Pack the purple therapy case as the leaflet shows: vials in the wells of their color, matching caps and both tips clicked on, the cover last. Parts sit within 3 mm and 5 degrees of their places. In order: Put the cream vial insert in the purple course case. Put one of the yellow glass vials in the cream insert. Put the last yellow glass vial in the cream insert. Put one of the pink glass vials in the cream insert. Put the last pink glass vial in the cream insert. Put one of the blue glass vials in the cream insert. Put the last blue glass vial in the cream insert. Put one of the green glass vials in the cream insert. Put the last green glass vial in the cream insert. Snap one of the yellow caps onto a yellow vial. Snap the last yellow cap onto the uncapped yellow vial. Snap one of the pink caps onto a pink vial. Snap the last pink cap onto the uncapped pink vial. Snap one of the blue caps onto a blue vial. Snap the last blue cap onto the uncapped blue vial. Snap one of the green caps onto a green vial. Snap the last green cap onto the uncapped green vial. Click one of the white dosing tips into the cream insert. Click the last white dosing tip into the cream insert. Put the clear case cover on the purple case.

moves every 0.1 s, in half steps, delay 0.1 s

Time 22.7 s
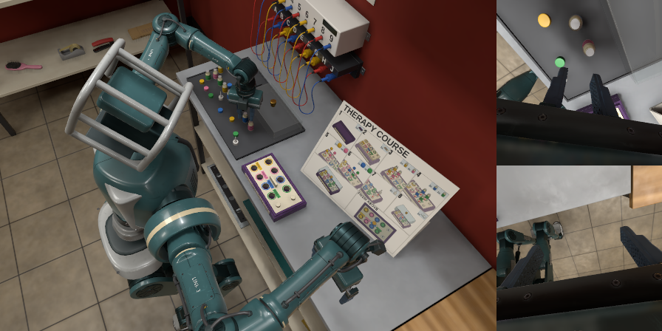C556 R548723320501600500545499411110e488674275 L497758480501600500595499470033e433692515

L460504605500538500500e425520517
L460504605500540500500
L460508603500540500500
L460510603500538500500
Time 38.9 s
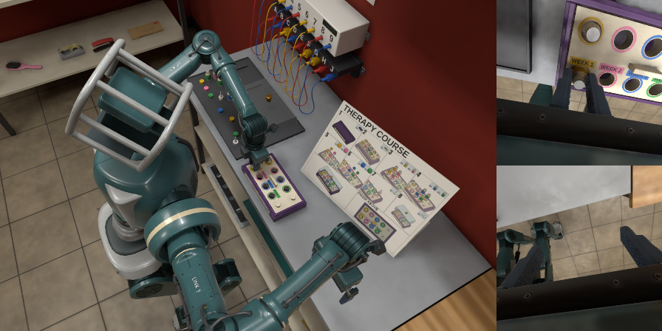C556 R548723320501600500545499411110e488674276 L505771433501600500546500411021e467693494

hold
hold
hold
hold
L500482500
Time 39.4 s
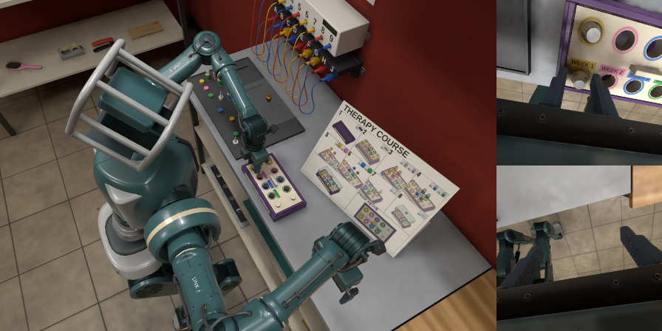C556 R548723320501600500545499411110e488674276 L505772433501600500546500411034e467694494

L500466502
L501450512e484468505
L498448528
L496460562
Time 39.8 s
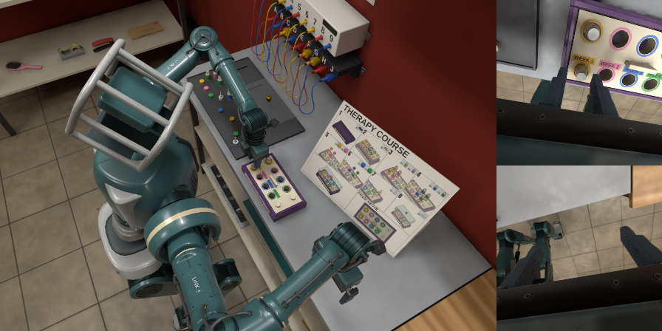C556 R548723320501600500545499411110e488674276 L505764435501600501546500411034e466690495

L494482595
L493498613
L495504613
L495508613
